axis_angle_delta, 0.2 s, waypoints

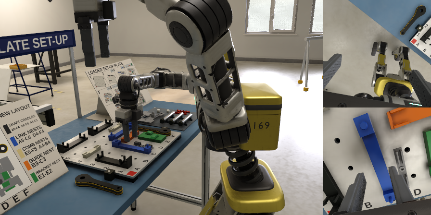R 353 -171 945, 1 0 -100, -49 -87 0, 38. L 334 226 1313, 0 0 -100, 0 -100 0, 110. Base. Camera 150 864 1403, 7 -95 -31, -100 -6 -4

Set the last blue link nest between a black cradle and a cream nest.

right position: -1.8 0.3 0.0; rotation: 0.04 0.11 0.99 6.0
left position: 0.0 0.0 0.0
